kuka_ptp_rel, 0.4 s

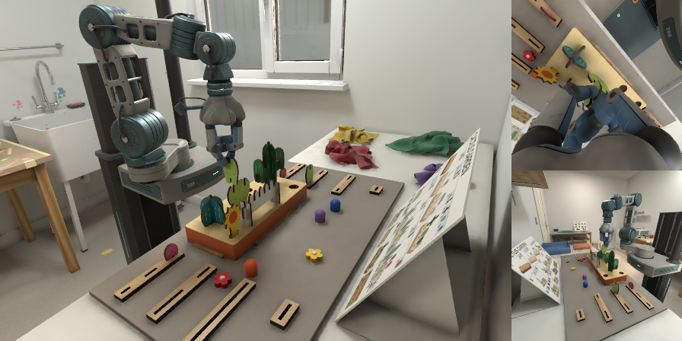R joints 56 -77 -14 124 4 71 -76, 389 -55 197, 0 -2 -100, -7 100 -2, 2, tips 0 -10 158, -23 0 96, 0 11 159, 16 0 125. Torso joints 545. Base. Camera 936 -580 477, -60 70 -39, 77 63 -6

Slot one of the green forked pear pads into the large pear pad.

PTP_REL {A1 0.73, A2 0.66, A3 0.93, A4 2.25, A5 -2.02, A6 -3.62, A7 0.56}
GRIP(0.0)
